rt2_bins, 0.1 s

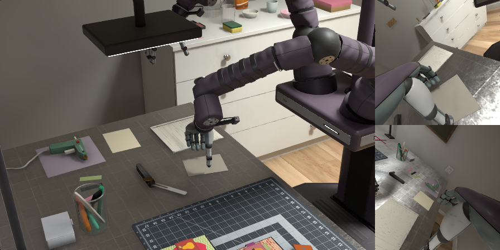R 582 -320 275, 0 0 -100, 100 0 0, 114, tips 15 -24 137, 21 109 141, 4 109 141, -13 110 136, -28 111 118. L 615 -7 42, 0 -2 -100, 23 97 -2, 85, tips 15 12 140, 21 -88 140, 4 -89 140, -13 -88 136, -27 -90 121. Camera 1260 1219 923, -38 -79 -49, -89 45 -4

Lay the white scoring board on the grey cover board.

0 128 126 115 127 127 126 0 128 128 128 128 128 128 128 128 128 128 128 128 128 128 128 126 120 132 116 131 132 83 128 131 127 128 127 128 128 129 128 128 128 128 128 128 128
